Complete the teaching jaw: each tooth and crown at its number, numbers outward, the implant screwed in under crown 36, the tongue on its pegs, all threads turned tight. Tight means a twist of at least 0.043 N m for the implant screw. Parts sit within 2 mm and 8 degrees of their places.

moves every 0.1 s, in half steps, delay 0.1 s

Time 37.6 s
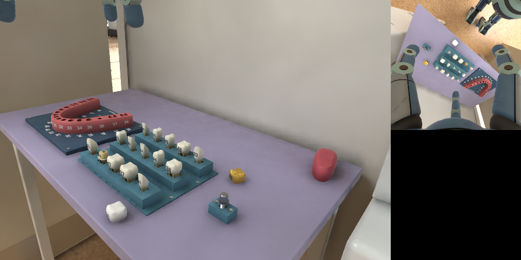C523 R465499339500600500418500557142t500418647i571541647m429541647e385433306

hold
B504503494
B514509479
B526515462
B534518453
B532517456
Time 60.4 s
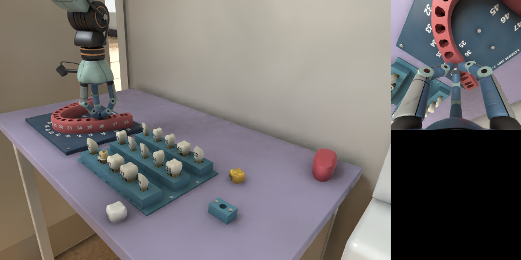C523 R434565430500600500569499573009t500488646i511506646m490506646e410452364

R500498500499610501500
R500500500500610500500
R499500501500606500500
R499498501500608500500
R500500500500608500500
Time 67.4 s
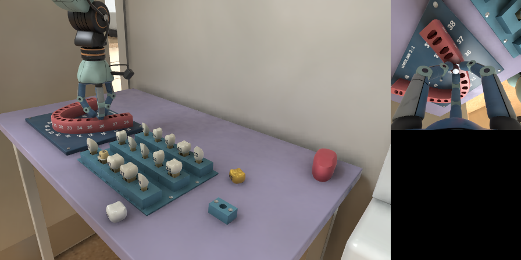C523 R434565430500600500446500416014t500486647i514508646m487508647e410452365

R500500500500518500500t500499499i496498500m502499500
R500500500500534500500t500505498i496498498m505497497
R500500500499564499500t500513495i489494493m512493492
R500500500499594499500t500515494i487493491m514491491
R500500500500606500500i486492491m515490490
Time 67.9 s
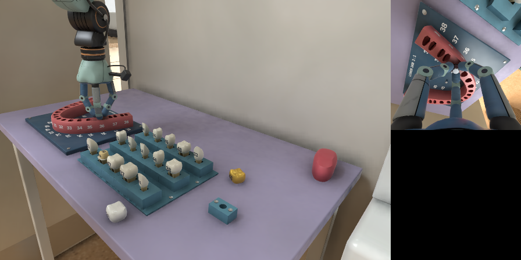C523 R434565431500600500418500442010t500487647i512507646m489507646e410452365

R499500499500608500500t500514492i484491490m516489489
R499500499499608501500t500516492i482490489m518488488
R499500499499608501500t500516491i482490488m519487487
R499500499500608500500
R497500500500608500500
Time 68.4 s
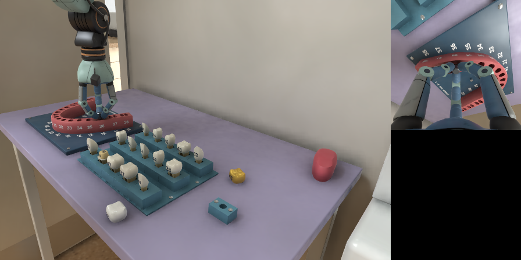C523 R434565430500600500408500539009t500488646i511506646m489507646e410452365

R499500501500608500500
R499500501499608501500
R499498501499606501500
R499498501500608500500
R499500501500608500500
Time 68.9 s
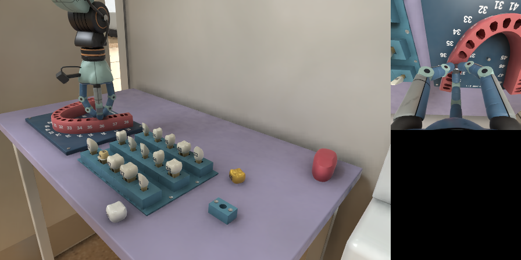C523 R434565430500600500485500599009t500488646i511506646m489507646e410452365

R500500500500608500500
R500500500500608500500
R499500501500610500500m518486487
R500498500500608500500
R500498500500608500500
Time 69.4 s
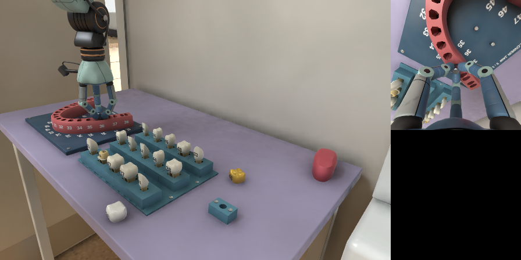C523 R434565430500600500576500565009t500488646i511506646m489507646e410452365

R500500500500608500500
R500500500500608500500
R500498500500608500500
R500500500500608500500
R500500500500608500500
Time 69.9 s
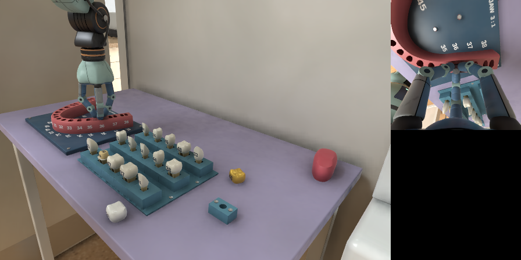C523 R434566430500600500595500469009t500488646i511506646m489507646e410453365

R500498500500606500500
R500500500500608500500
R500500500500610500500
R500498500499608499500
R500500500499600499500
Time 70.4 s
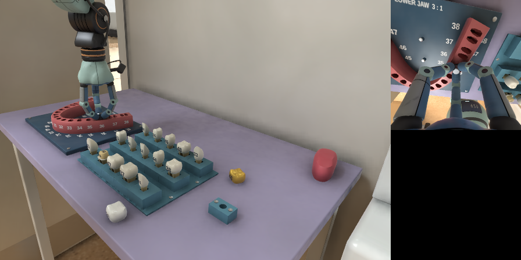C523 R434566431500600500523500403009t500488646i511506646m489507646e410453365

R499500499500562500500
hold
hold
Ri481491489m517485487
Rt500512494i486493492m514489491
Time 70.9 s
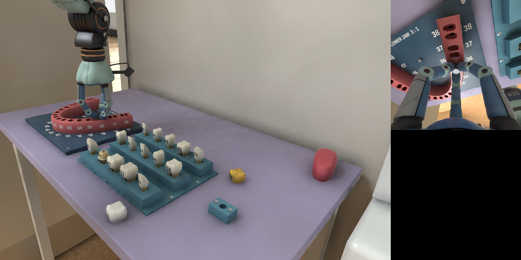C523 R434566431500600500486500401009t500488646i511506646m489507646e410452365

R500498500500498500500t500504498i495498497m505496497
R500498500500494500500t500499500i501500500m499501500
R500500500500486500500t500497500i503501500m497502500
R500500500500470500500t500495500i504502500m496502500
R500500500500438500500t500494500i506503500m495503500
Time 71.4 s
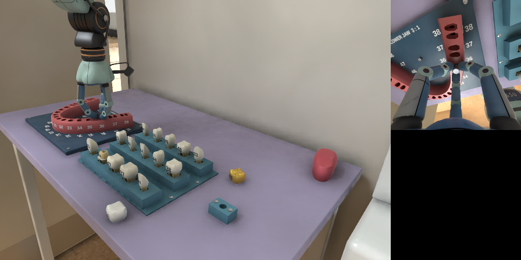C523 R434566430500600500494500400014t500485647i513507646m487508646e410452365

R500500500500408500500i504503500m496502500
R500500500500394500500i502501501
R500500500500390500500
R499500499501392499500
R499500499500392500500
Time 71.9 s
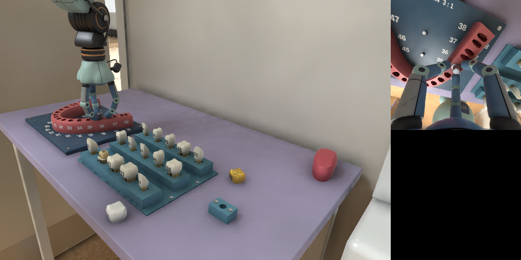C523 R434566431500600500574500433024t500480647i518510647m483510646e410452365

R500500500500390500500
R501500501501390501500
R500500500501390501500
R500500500500390500500
R500500500500390500500
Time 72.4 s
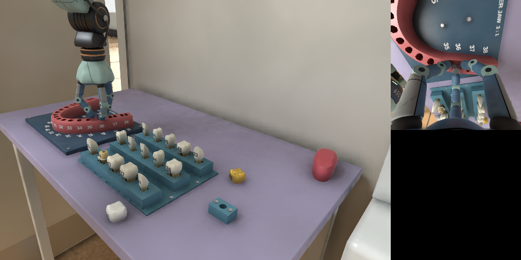C523 R434566430500600500596500530024t500480647i518510647m483510646e410452365

R500500500500390500500
R500500500500392500500
R500500500500392500500
R500500500500390500500
R500500500500390500500
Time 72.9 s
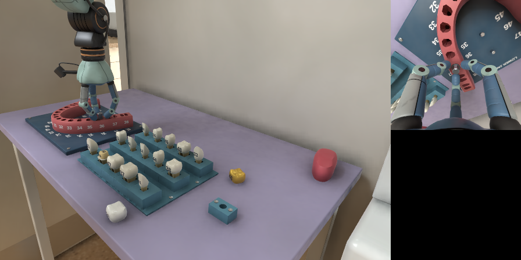C523 R434566430500600500523500597024t500480647i518510647m483510646e410452365

R500500500500392500500
R500500500501390501500
R500500500501390501500
R500500500501390499500
R500500500501390499500
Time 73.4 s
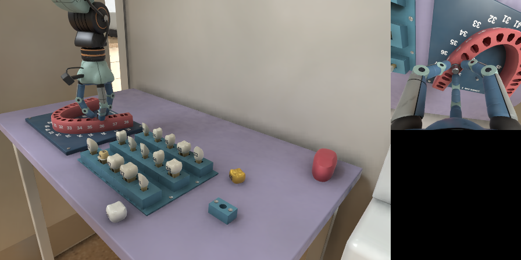C523 R434566430499600500428499569024t500480647i518510647m483510646e410452365

R500500500500398500500
R500500500500436500500
hold
R500500500
R500500500500500500500
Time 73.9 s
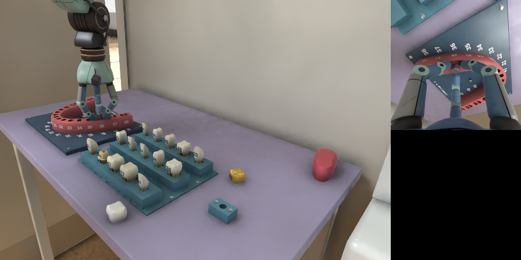C523 R434566430500600500401500517024t500480647i518510647m483510646e410452365

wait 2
R500500500500502500500t500505500i495498500m504498500
R500500500500504500500
R501500501500506500500t500506500i495497500m504498500
Rt500506500i495497500m504497500
R500500500500504500500t500505500i495497500m504497500
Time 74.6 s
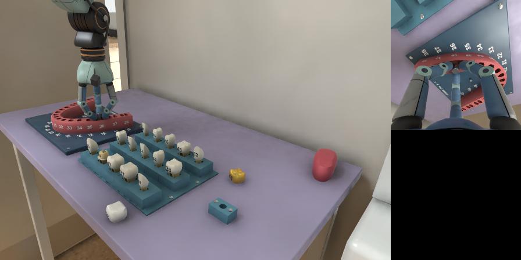C523 R434566431500600500402500520015t500485647i513508647m486508647e410452365

R499500499500508500500t500500499i499499499m504497500
R500502500500518500500t500504498i495497497m503498498
R500502500500534500500t500511494i488493492m511494493
R500500500500560500500t500515494i484491491m514492491
R500500500500584500500
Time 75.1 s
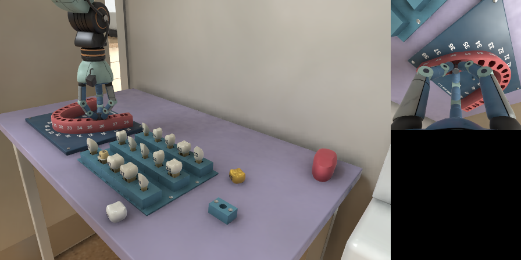C523 R434566430500600500408500540010t500487647i512506647m489507646e410452365

R500500500500594500500t500513493i484491490m514491491
R499500501500596500500t500514492i482489488m516489489
R499500501499596501500t500516491i480488487m518488488
R499500501499598501500i479488486m519488487
R500500500500596500500
